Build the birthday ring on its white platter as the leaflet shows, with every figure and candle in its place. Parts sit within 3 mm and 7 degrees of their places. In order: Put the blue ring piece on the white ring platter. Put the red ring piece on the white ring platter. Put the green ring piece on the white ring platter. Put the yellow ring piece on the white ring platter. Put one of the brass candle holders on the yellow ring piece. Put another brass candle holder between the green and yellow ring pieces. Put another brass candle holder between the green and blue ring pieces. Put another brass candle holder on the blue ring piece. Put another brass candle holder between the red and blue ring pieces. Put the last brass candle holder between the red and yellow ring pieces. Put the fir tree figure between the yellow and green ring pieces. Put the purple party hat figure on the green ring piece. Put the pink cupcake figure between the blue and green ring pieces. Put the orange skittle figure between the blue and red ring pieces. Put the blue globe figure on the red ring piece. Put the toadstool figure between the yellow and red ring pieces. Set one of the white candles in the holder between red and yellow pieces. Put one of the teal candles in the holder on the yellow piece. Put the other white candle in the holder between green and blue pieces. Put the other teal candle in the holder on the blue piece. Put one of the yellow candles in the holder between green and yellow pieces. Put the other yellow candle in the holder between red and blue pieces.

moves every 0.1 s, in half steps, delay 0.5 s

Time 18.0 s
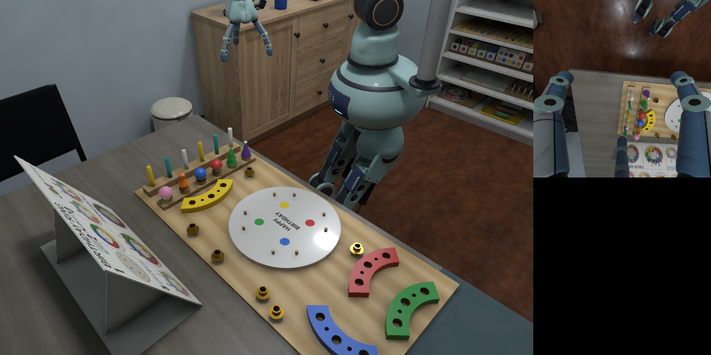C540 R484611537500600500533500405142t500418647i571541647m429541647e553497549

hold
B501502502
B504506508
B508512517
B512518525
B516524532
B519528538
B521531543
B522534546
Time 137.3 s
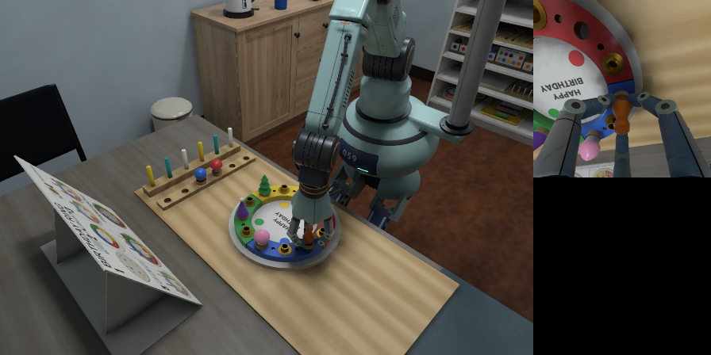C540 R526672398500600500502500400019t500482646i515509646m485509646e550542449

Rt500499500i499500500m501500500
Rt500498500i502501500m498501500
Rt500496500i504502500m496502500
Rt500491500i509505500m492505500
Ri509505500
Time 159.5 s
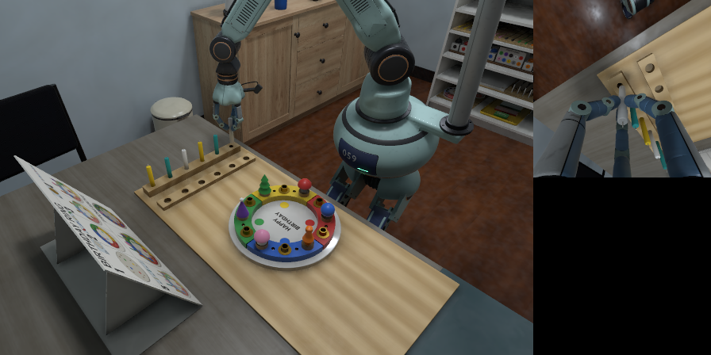C540 R474658506500600500471500404008t500489646i511506646m489506646e532530499

R589492397
R590494395499500497500
R589498397
R591502397
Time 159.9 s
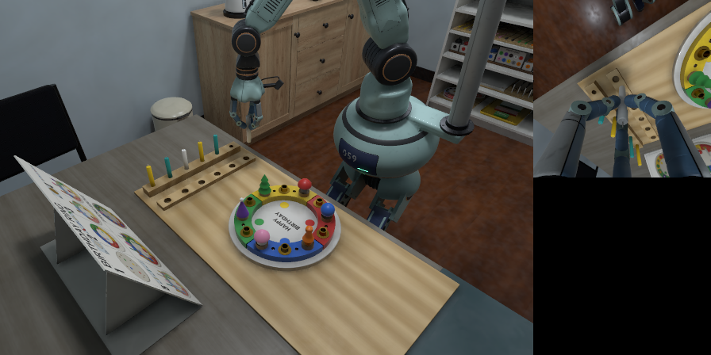C540 R493648484499600501471500404008t500489646i511506646m489506646e553519491

R592510396
R585520402
R571534418
R551542441
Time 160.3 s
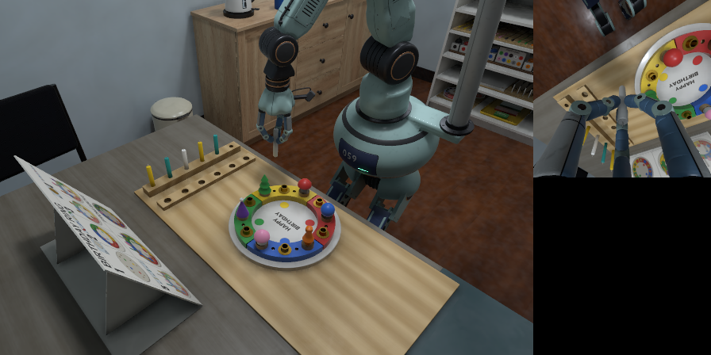C540 R513646462499600501471501404008t500489646i511506646m489506646e563517489

R528542465
R511534485
R503520497
hold
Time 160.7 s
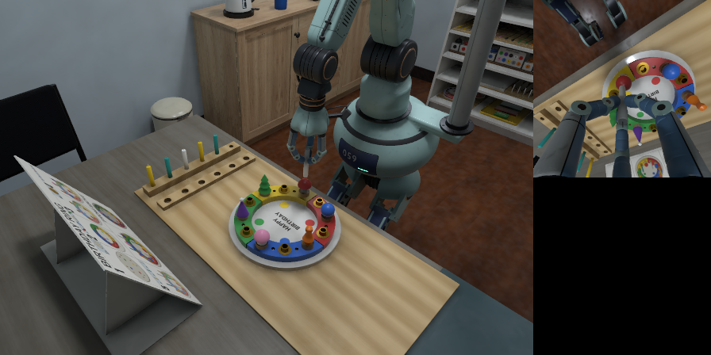C540 R531648441499600502471501404008t500489646i511506646m489506646e564518482

hold
hold
R498502499
R498506499
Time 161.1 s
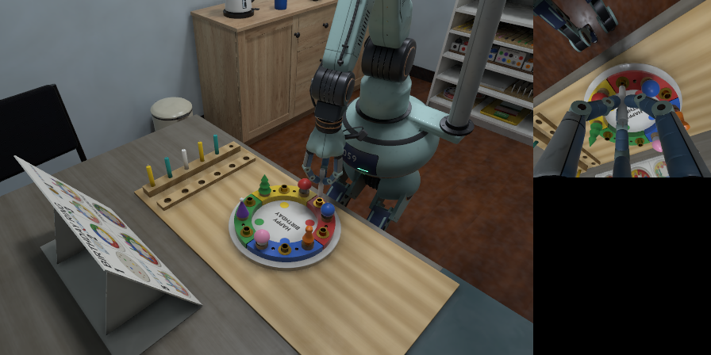C540 R537656435500600501471501404008t500489646i511506646m489506646e562521476

R498510499
R498510499
R500510500
R500510500
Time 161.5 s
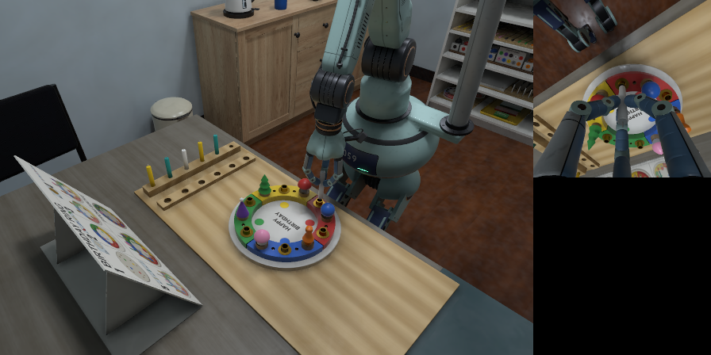C540 R537657435500600500471500404008t500489646i511506646m489506646e561521476

R500512500
R500510500
R499510502
R499510502
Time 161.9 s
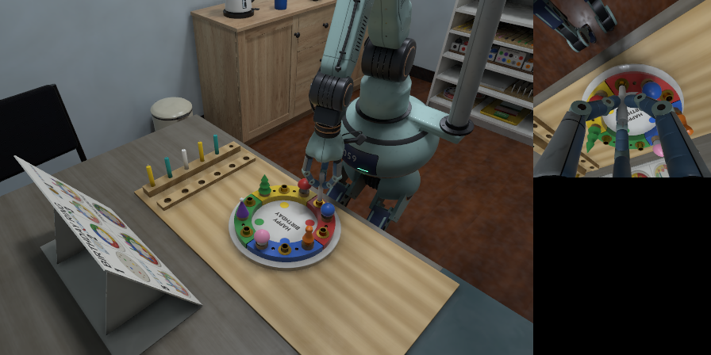C540 R536659435500600500471500404008t500489646i511506646m489506646e560522474

R500510500
R500510500
R500510500
R500510500
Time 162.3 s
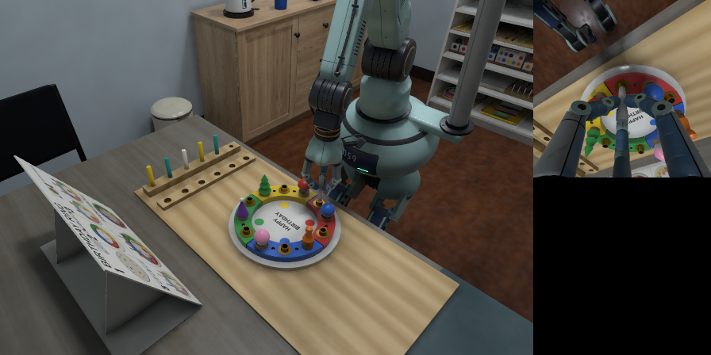C540 R536661435500600500471500404008t500489646i511506646m489506646e559523472

R500508500
hold
hold
hold
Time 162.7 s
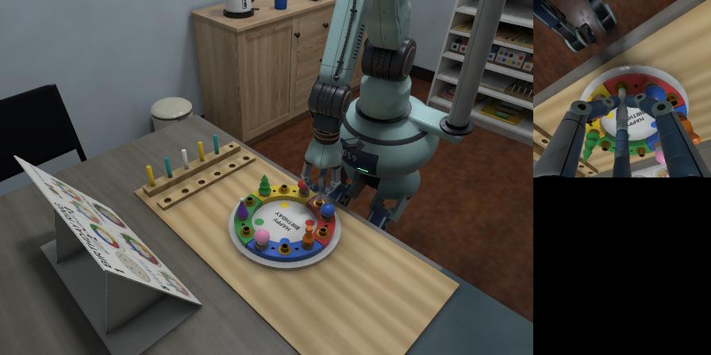C540 R536663435500600500471500404008t500489646i511506646m489506646e558524471

Rt500504498i495498497m505497497
Rt500501500i499500500m501500500
Rt500498500i502501500m498501500
Rt500496500i504502500m497502500
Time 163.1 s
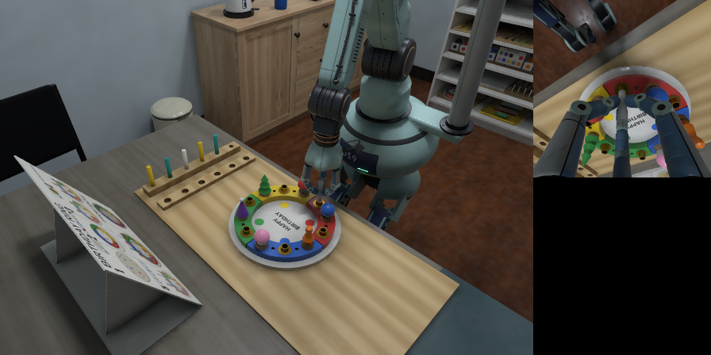C540 R536665435500600500471500404008t500489646i511506646m489506646e557525470

Rt500494500i505503500m495503500
Rt500494500
hold
hold
R500492500
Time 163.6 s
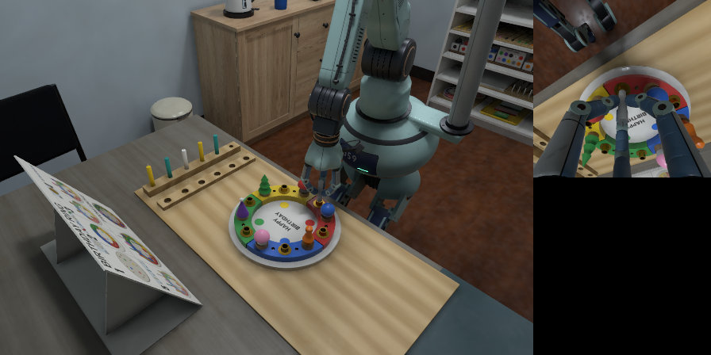C540 R536664435500600500471500404013t500486646i513507646m487507646e557525470

R500478500
R497454501
R494430506500502500500
R470428526
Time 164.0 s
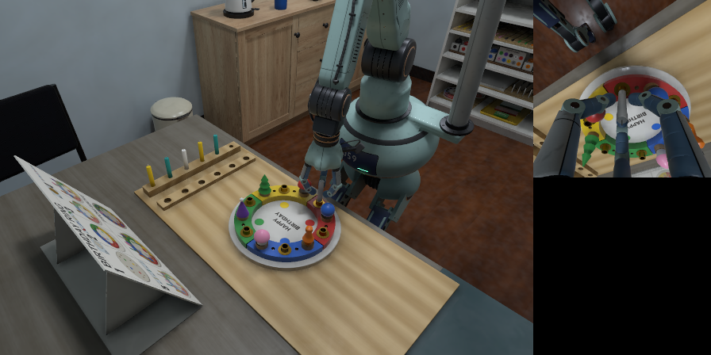C540 R536664435500600500471500404023t500481646i517510646m483510647e557525470

R436444554502504501500
R412466574502508501500
R403486582500508500500
R400498585502508501500
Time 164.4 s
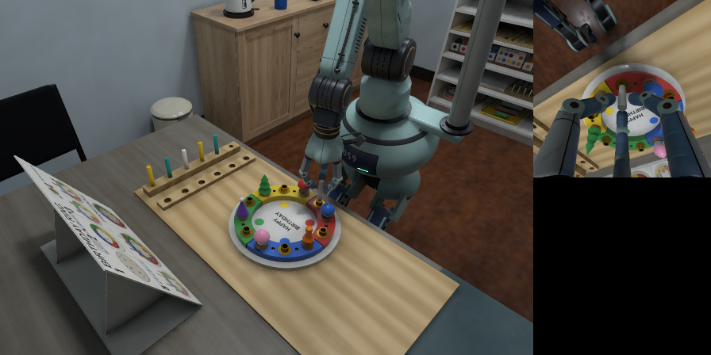C540 R536655436500600500470500404023t500480646i517510646m483510647e562520477

R400506587502508501500
R400510585502508501500
R398514586502510501500
R398516586501508503500
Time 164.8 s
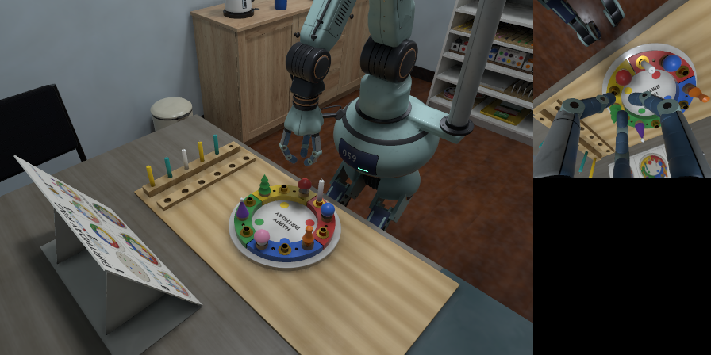C540 R519646450500600500466500406023t500480646i517510646m483510647e563517486

R398518586501508503500
R400518585503508503500
R400520585503508503500
R409522577502508501500
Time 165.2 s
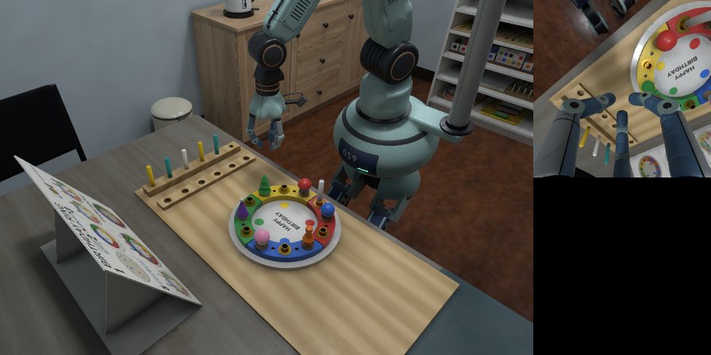C540 R497648468501600500460500408023t500480646i517510646m483510647e552521488

R426524564502506501500
R447524546501504503500
R468524525
R485518512501502503500
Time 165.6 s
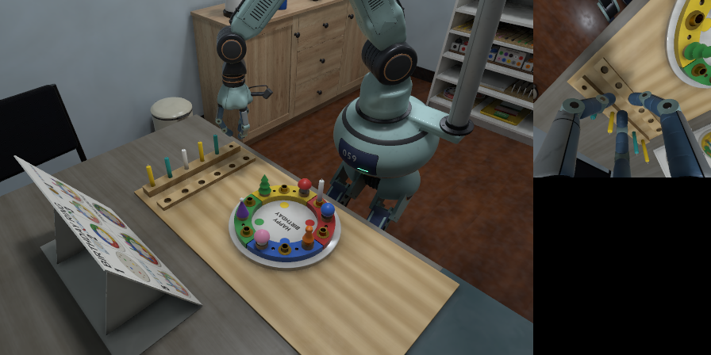C540 R475651487501600500455500411023t500480646i517510646m483510647e537528492

R494510504
hold
hold
hold
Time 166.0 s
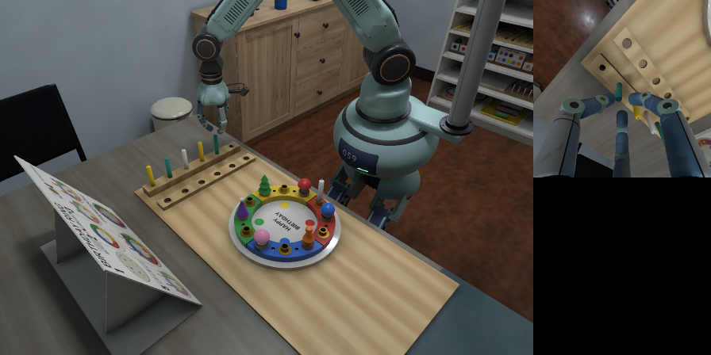C540 R463656497501600500452500412023t500480646i517510646m483510647e527534496

R500514500
R500530500
R498546499
R498552499m501500500
R500542500t500503499i496498498m505497498
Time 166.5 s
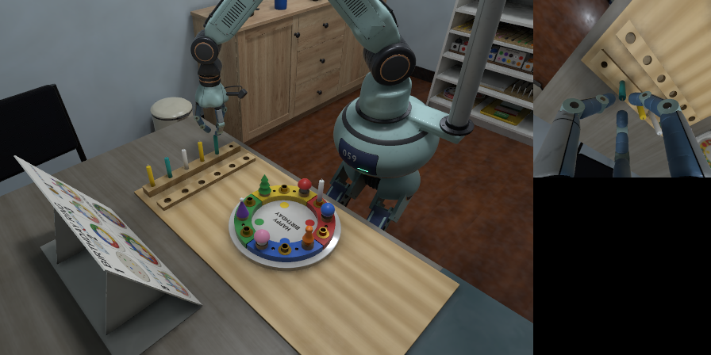C540 R462657498500600500451500413023t500480646i517510646m483510647e526535496

R502528501t500504500i496498500m504497500
R502514501500500500500m504498500
Rt500503501i498499501m503498501
Rt500503500i497498500m504498500
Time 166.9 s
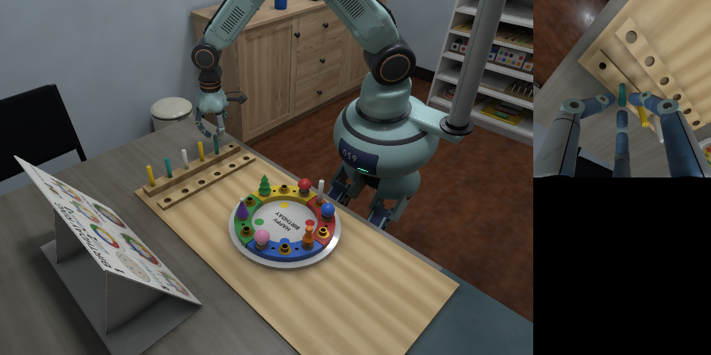C540 R462665498500600500451500413023t500480646i517510646m483510647e521540496

Rt500504500i496498500
Rt500504500i496498500
Rt500501499i498499498m503498498
Rt500504498i494496496m508495496
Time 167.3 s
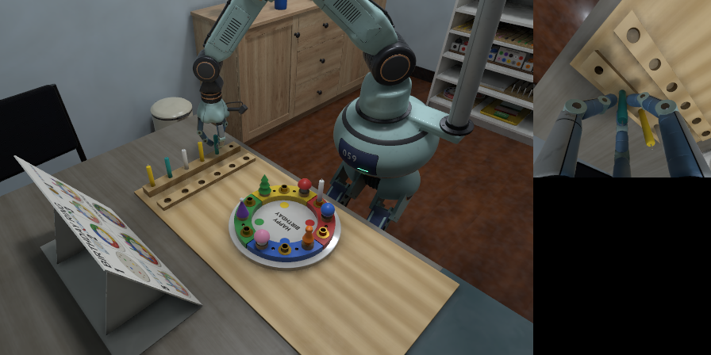C540 R462670498500600500451500413015t500484646i514508646m487507646e519542496

Rt500507496i490494493m512493493
hold
R500496500m510495494
R500484500
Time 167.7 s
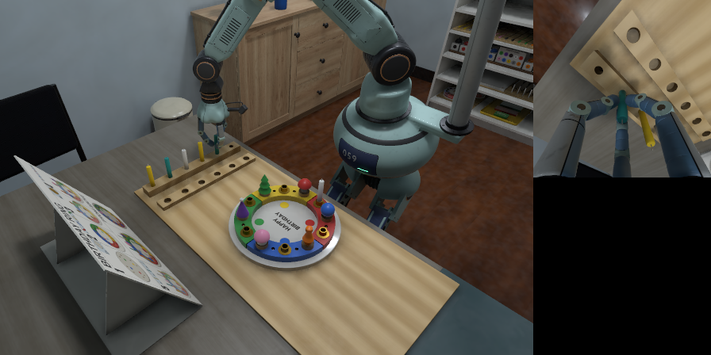C540 R462670498500600500451500413010t500487647i512507647m489506647e519541496

R501466498
R504438495
R515420486
R545428458
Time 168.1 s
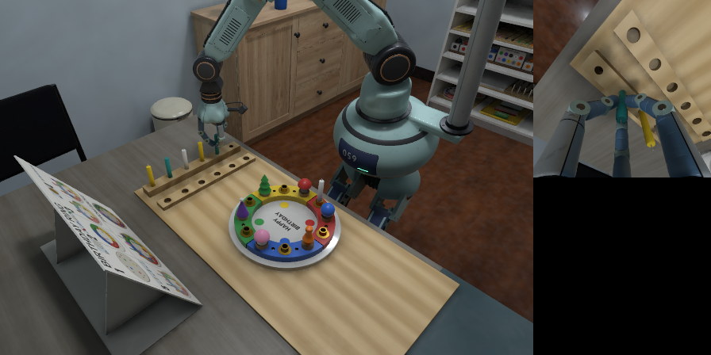C540 R462670498500600500451500413008t500487646i511506646m491505646e519541496

R576448428
R592470413
R596488408
R599500406
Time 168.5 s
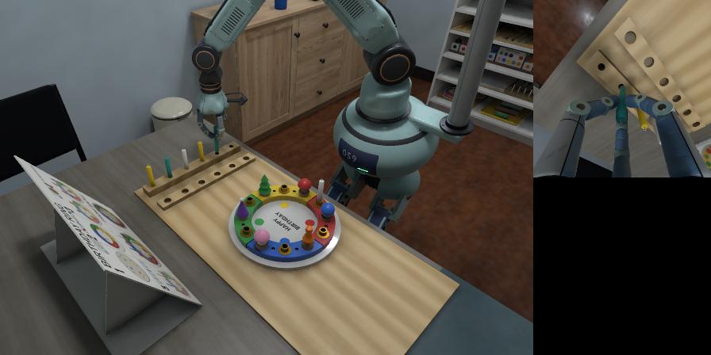C540 R463660497500600500451500413008t500487646i511506646m491505646e523537496

R599504406
R599508406
R597514410
R585518421
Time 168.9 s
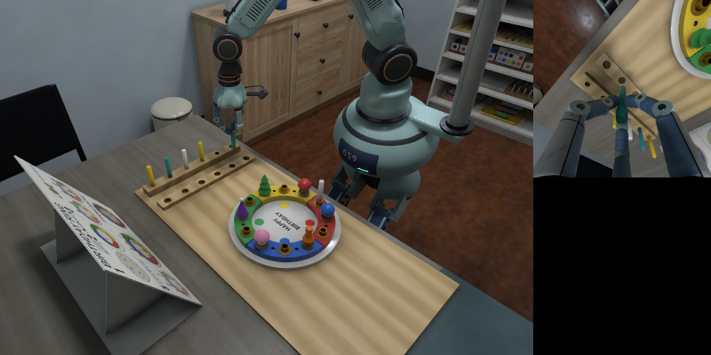C540 R482650479499600501451500413008t500487646i511506646m491505646e543525489

R564520439
R540522461
R520522479
R508514490
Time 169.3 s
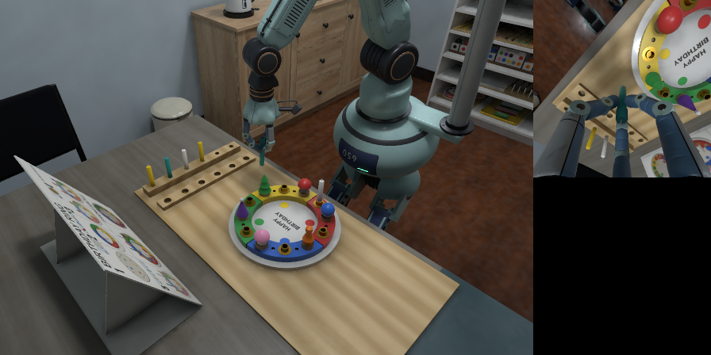C540 R504652459499600501451501413008t500487646i511506646m491505646e553521484

hold
R500500500
R499500502498500499500t500508496i491495496m510496495
R500500500
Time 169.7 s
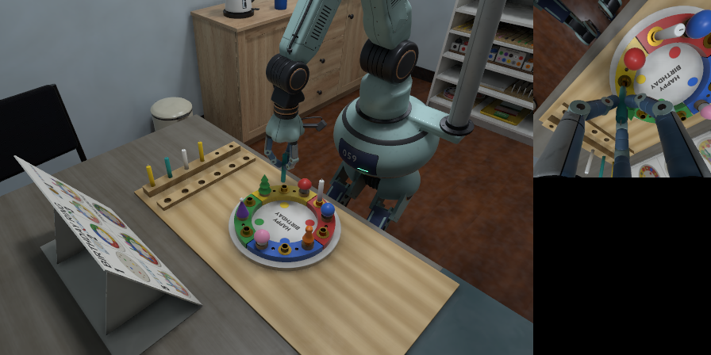C540 R514656450500600501451501413008t500487646i511506646m491505646e554522480

hold
hold
hold
R500502500
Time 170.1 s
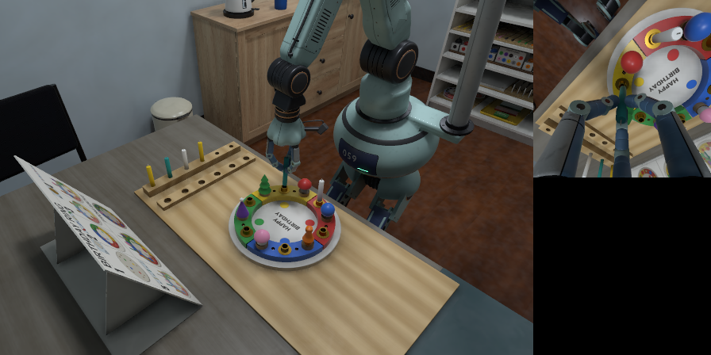C540 R514657449500600500451500413008t500487646i511506646m491505646e554522480

R499506502
R499510502
R500510500
R500510500
R500510500
